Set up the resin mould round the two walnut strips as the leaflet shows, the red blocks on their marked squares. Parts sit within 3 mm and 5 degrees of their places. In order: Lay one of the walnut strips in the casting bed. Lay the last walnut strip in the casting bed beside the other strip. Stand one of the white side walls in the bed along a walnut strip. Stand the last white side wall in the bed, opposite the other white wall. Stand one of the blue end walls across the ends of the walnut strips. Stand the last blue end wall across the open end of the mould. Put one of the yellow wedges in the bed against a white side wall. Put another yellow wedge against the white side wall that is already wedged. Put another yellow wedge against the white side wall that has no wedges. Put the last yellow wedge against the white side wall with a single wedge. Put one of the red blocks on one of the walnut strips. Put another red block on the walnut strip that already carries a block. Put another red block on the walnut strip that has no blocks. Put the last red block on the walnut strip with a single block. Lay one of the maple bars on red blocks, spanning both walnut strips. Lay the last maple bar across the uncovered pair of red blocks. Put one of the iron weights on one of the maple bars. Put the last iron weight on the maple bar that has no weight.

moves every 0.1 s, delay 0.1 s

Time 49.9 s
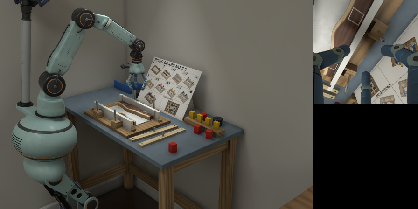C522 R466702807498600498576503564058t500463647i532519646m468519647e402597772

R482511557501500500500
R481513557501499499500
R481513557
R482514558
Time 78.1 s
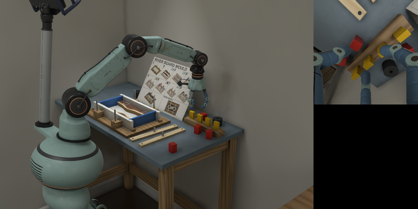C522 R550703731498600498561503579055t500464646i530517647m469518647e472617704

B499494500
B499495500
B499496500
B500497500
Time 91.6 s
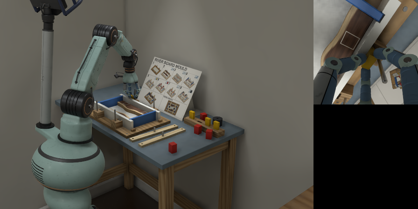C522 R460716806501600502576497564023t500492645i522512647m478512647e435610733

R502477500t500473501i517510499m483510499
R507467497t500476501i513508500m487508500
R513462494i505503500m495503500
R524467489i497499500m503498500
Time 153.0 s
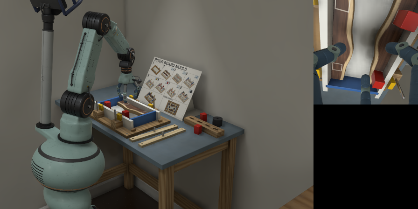C522 R463707767500600500405500469074t500455646i539522647m461522647e431591706

R559505479500529499500
R560506479500529499500
R559506480500529499500
R558506481499529499500
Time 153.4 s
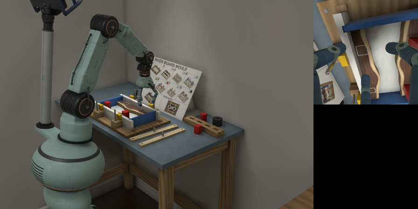C522 R488709758500600500401499511074t500455646i539522647m461522647e441595706

R559505480499528499500
R558505480500528499500
R558506480500529499500
R559506480499529499500
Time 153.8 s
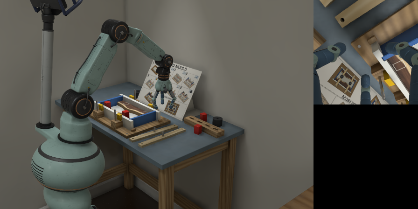C522 R513711749500600500414500552074t500455646i539523647m461522647e454602707

R558506480499528499500
R558505480500528499500
R558505480500525499500
R557505480500521499500
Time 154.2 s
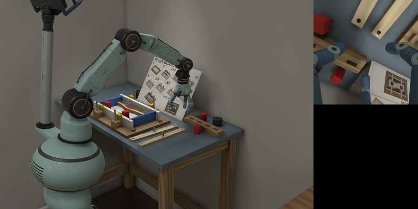C522 R539713740500600499442500581074t500455646i539523647m461522647e468613706

R552505482500515499500
R544505485500509499500
R531503489500504499500
R519502493
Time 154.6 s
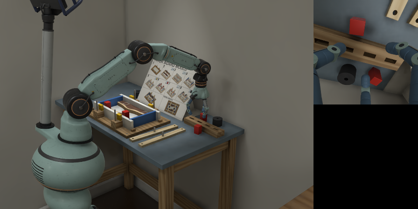C522 R558715733500600499456500590074t500455646i539523647m461522647e480626705

R509501497
R504500499
hold
hold
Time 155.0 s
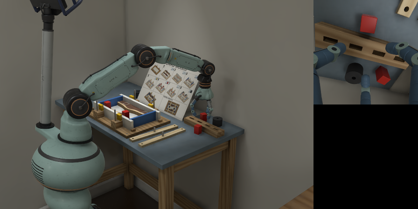C522 R560715733500600499455501590074t500455646i539523647m461522647e482629704

hold
B502502500
B509508500
B518517500
B527524500
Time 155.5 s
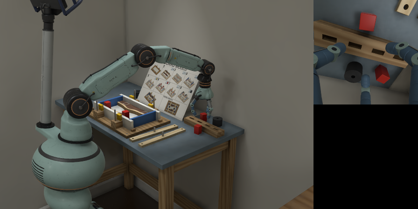C522 R561715737500600500455500590074t500455646i539522647m461522647e482628709

B532529501
B533530501
B531528500
R500500499 B525522500
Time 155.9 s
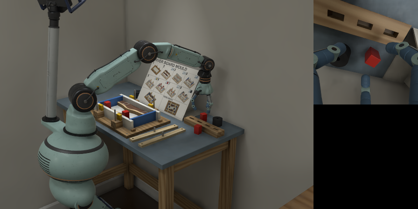C522 R563715756500600499455501589074t500455646i539523647m461522647e484628728

B517515500
B507507500
hold
hold
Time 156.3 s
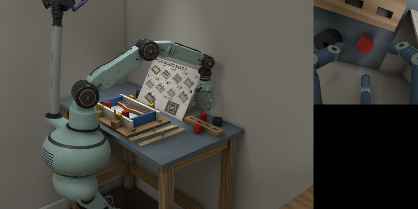C522 R564715763500600499455501589074t500455646i539523647m461522647e485629734

hold
hold
hold
hold
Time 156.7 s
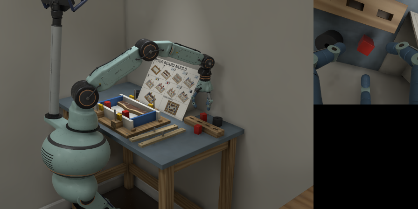C522 R564715762500600499455501589074t500455646i539523647m461522647e485629733

hold
R501507499
R501514498
R501515498
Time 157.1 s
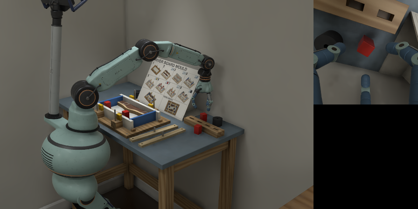C522 R564718762500600499455501589074t500455646i539523647m461522647e486630734

R501511499501501500500
R501507499
R501503500500500500500
hold
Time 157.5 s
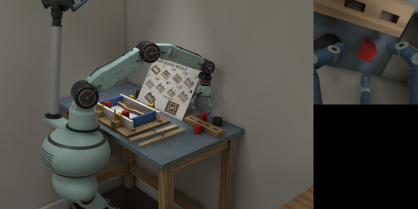C522 R564721761500600500456500590074t500455646i539523647m461522647e487631733

R500500500
hold
hold
R500507500t500506500i495497500m505497500
R500513500t500512500i490494500m511494500
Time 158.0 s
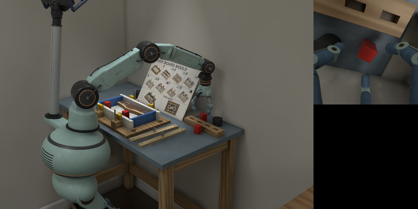C522 R564722761500600500456500590072t500456646i538522647m461522647e487632734

R500515500t500512500i489494500m511494500
R500512500t500512500i489494500m511494500
R500508500t500512500i489494500m511494500
Rt500512500i489494500m511494500
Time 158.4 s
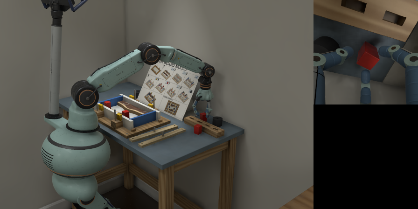C522 R564727761500600500456500590041t500472647i525515647m475514647e488634734

Rt500511500i489494500m511494500
Rt500502499i495497498m505497498
Rt500503497i491495495m509495495
Rt500507495i486493491m515493491
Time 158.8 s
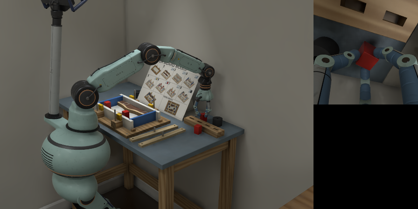C522 R564728761500600500456500590028t500480646i521510647m479510647e488634734

Rt500508496i486494493
Ri486495494m514495494
hold
hold
R500492500
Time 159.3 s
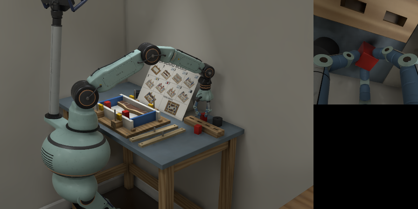C522 R564728761500600500456500590026t500481645i521509646m480509646e488634734

R499483500
R494474500500501500500
R487468499500502500500
R474466498500506500500
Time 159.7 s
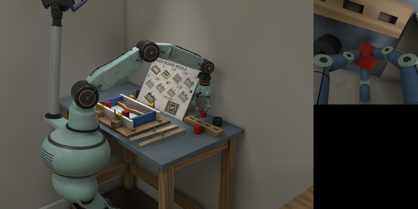C522 R562718761500600500457500590026t500481645i521509646m480509646e484627733

R462469497500512500500
R451475496500522500500
R442481496500531501500
R438486497500534501500
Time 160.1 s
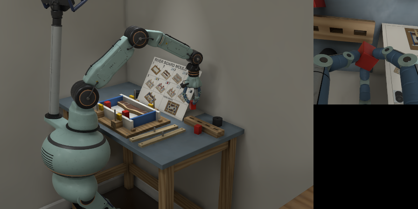C522 R541707760501600500486500599026t500481645i521509646m480509646e468607730

R437488497500535501500
R437491499500535501500
R436492502500536501500
R436494505501535501500i486496494m514496494
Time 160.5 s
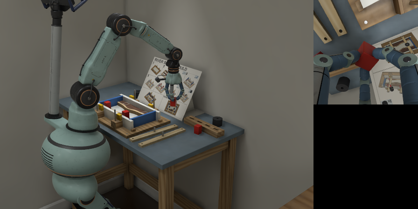C522 R514702759502600500538499593026t500481645i521510646m480509646e448593725

R436497508501534501500
R438502510500530501500
R443507510500524501500
R456515508500515501500
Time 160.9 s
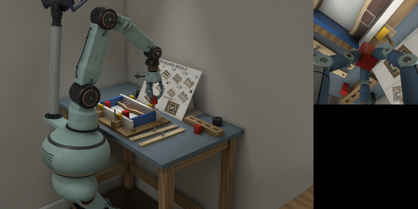C522 R487703763502600500574498568026t500481644i521510646m480510646e433587720

R472521506500506501500
R486520504
R496514502
R499508500
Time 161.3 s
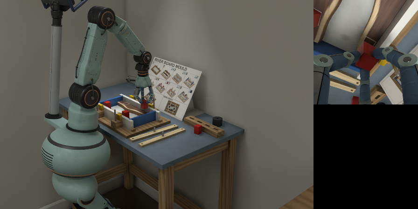C522 R480711764502600500577499564026t500481644i521510646m480510646e433587722

R500504500
hold
hold
hold
R501504501
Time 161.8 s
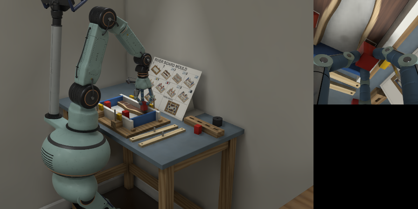C522 R480712764501600500577499564026t500481644i521510646m480510646e434587723

R502508501500499499500
R502510501i485497494
R501509501
R500506501
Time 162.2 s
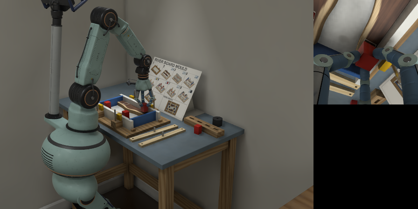C522 R480715765502600500577498564026t500482644i520510646m480510646e436589725

R500505500i486495494m515496493
R500503500
hold
hold
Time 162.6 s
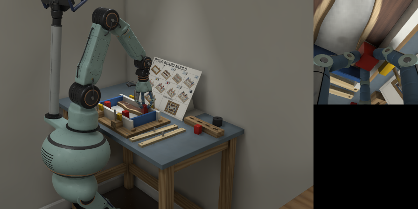C522 R480717765502600500577498564026t500482644i520511646m480510646e437589726

Rt500503499i492498497m508498497
Rt500499500i499500500m500500501
Rt500498500i502501500m498501500
Rt500496500i503502500m497502500
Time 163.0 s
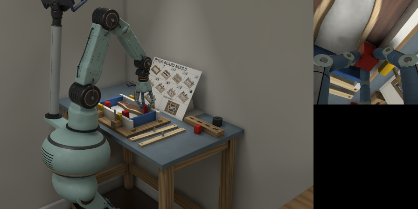C522 R480717765502600500577498564030t500480645i522511646m478511647e437589726

Rt500488501i509506500m492506500
Rt500485501i512508500m489508500
Rt500487501i508506500m492506500
Rt500493501i504503500
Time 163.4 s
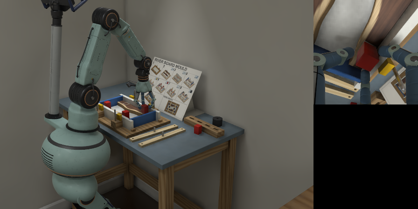C522 R480717765502600500577498564055t500466646i532518646m468518646e437589726

hold
hold
R500495500t500499500
R500486500
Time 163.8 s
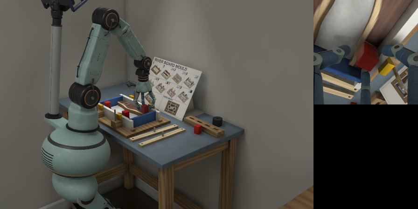C522 R480716765502600500577498564058t500463646i532519646m467518646e437589725

R505480496
R514479491
R526484484
R539492477500498500500
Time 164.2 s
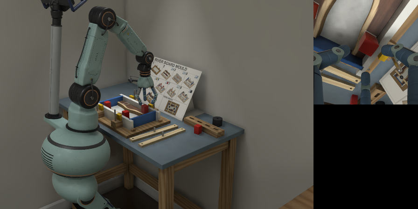C522 R486708761502600501577498564059t500462646i532519646m467518646e434587721

R547501472500497500500
R552508469500497500500
R555512468499496500500
R555514467499496500500
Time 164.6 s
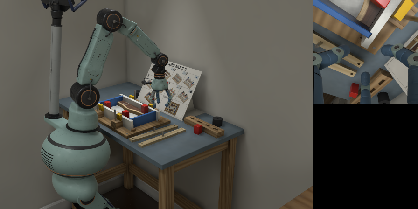C522 R508710748501600501573499568059t500462646i532519646m467518646e446591722

R554515467499496500500
R555515467499496500500
R554515468500496500500
R553515469500496499500
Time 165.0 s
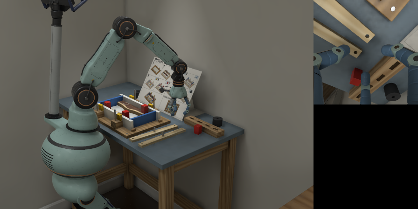C522 R531716734499600501569500572059t500462646i532519646m467518646e464601720

R548514471499496499500
R538511477
R528508484
R518505490
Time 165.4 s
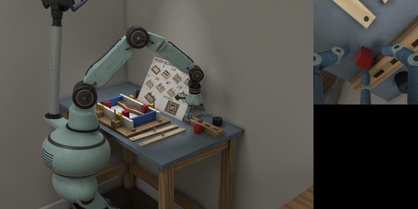C522 R548721724499600500566500575059t500462646i532519646m467519646e476611717

R510503494
R504501497
hold
R500500500
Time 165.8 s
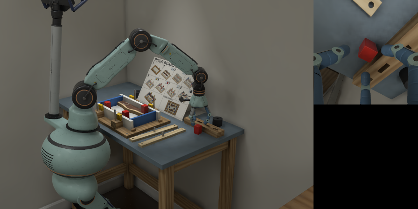C522 R551721722500600500566500575059t500462646i532519646m467519646e478612716

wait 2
R500507500
R500514500
R501516501501499500500
R500513501
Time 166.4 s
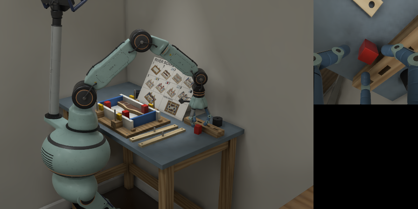C522 R551725722500600500566500575059t500462646i532519646m467519646e480614716

R500507500500500500500
hold
hold
hold
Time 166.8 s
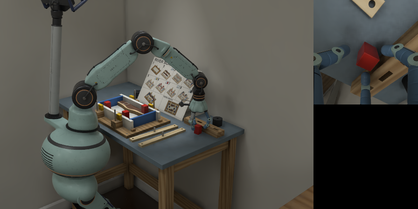C522 R551728722500600500566500575059t500462646i532519646m467519646e481615717

Rt500511500i490494500m510495500
hold
Rt500511500i490494500m510494500
Rt500511500i490494500m510494500
Rt500501500i499499500m501499500
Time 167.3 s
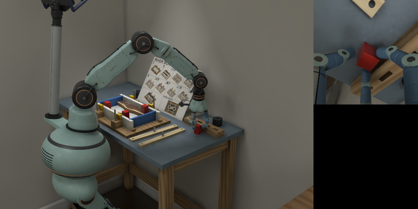C522 R551728722500600500566500575036t500474646i522513646m477513647e481615717

Rt500503498i495497497m506497497
Rt500505497i489495495m511495495
Rt500509496i486493493m514493493
hold
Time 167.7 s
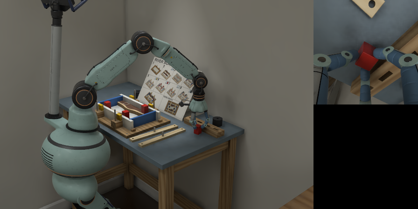C522 R551728722500600500566500575028t500480645i521510646m479510646e481615717

Rm514494494
hold
hold
R500493500m513495494
R498484501
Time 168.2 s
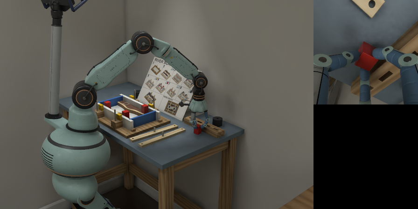C522 R551727722500600500566500575027t500480644i520509645m480510645e480615716

R492475504
R483469510
R470468518
R459471524
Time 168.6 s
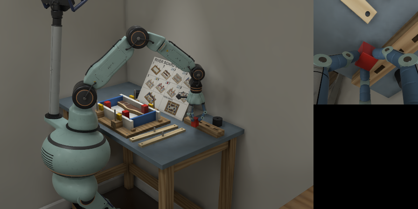C522 R544715727500600500566499575027t500480644i520509645m480510645e471606718

R452476528500501500500
R449481530500502500500
R449485532500502501500
R449487533500503501500i486496494
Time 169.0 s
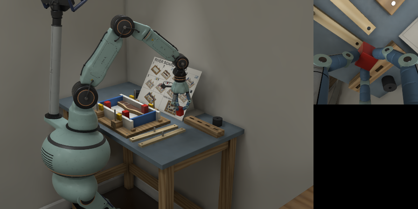C522 R523706739501600500568499574027t500480644i520509645m480510645e453594720

R449489535500503501500
R450491537501503501500
R451493538501503501500m514496494
R451495539500503501500
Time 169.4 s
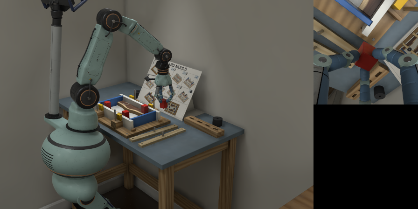C522 R501702755501600500571499571027t500480644i520510645m480510645e439588721

R452497541500503501500
R453498542501503501500
R453498542501503501500
R453499542501503501500
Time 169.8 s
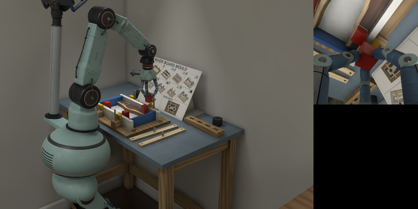C522 R481701772502600500574499567027t500480644i520510645m480510645e432587722

R453500542501503501500
R454502542501503501500
R455506542500503501500
R458511539
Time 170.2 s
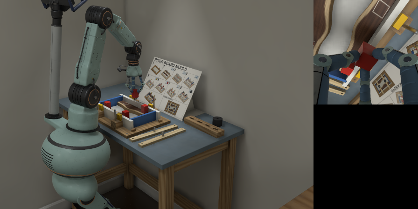C522 R461702790501600500577499564027t500480644i520510645m480510645e429588727

R468518530i486496494
R478522520
R489520510
R497514504
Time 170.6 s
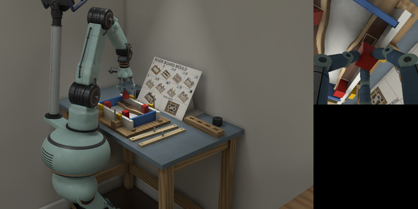C522 R451709799501600500577499564027t500480644i520510645m480510645e430591736

R500508501
R500504500m514496494
hold
hold
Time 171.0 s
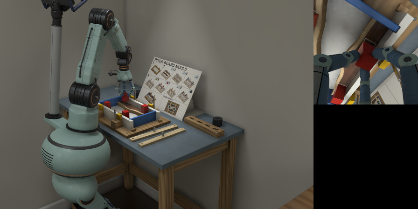C522 R451712799501600500577499564027t500480644i520510645m480510645e430592738

Rt500505498
Ri485497494
hold
R501504501
R502508502500500501500
R501509502i486496494
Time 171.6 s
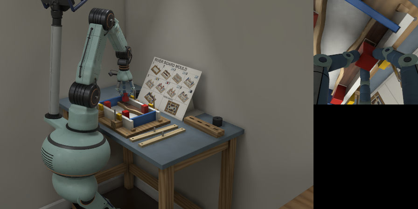C522 R452713799500600500577499564027t500481644i520510645m479510645e431592739

R501508501
R500506500
R500505500m515497494
hold
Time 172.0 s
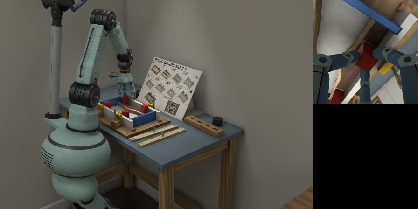C522 R452716800500600500577500564027t500481644i520510645m479510645e432593741

R500501500
hold
Ri485496494
Rt500503499i489497496m511497496
Rt500501500i496499499m504499499
Rt500499500i501500500m499501500
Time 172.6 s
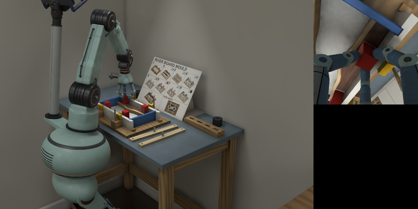C522 R452717800500600500577500564028t500480644i521510646m479511646e432593741

Rt500497500i503502500m497502500
Rt500495500i504503500m496502500
Rt500482501i515510500m485509500
Rt500482502i513509501m487508501
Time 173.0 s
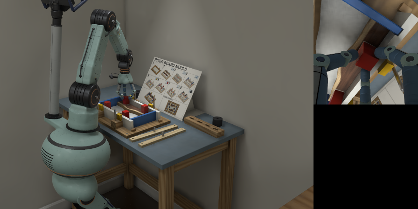C522 R452717800500600500577500564042t500473645i527514646m473514646e432593741

hold
Rt500494501m497503500
Ri501501500
R500499500
R500491500
